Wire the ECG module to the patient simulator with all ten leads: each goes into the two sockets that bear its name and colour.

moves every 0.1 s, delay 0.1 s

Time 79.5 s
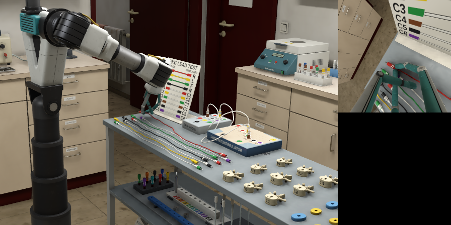C517 R474687865472588539553548430034t500553654i507503698m493506698e491613745

R527450482485485481500m507498497
R528456485484483478500m507497497
R529460487484482477500i493500498m507496497
R529463488485482476500i493501498
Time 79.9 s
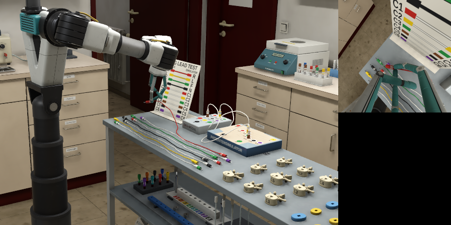C517 R486669856490598518574520436032t500553654i505500697m493506698e495593752

R529465488485482476500
R529467487486483475500e494466519
R531469487486483475500e495467513
R531474486488483474500
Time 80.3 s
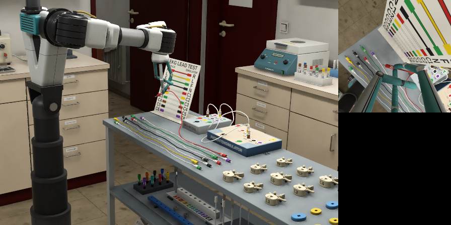C517 R499657851517599502587486453032t500553654i505500697m493505698e494580758

R532479484490483474500
R533486482492483473500
R535491481495483472500
R535497481497482472500
